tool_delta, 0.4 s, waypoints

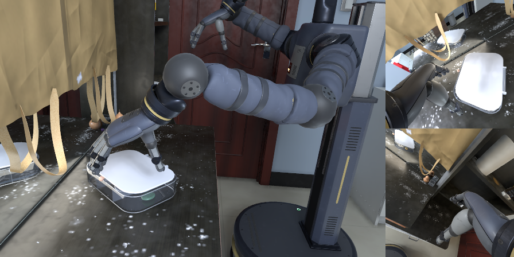R 66 83 1145, 0 100 0, -100 0 5, 96, tips 15 -12 123, 21 106 124, 4 106 125, -13 107 122, -28 104 102. L -108 274 534, 1 98 17, 100 0 -5, 96, tips 15 12 123, 21 -106 124, 4 -106 125, -13 -107 122, -28 -104 102. Camera 621, 2 34 94, 100 -6 0

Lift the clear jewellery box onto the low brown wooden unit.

R499500500 L479487512501499500500
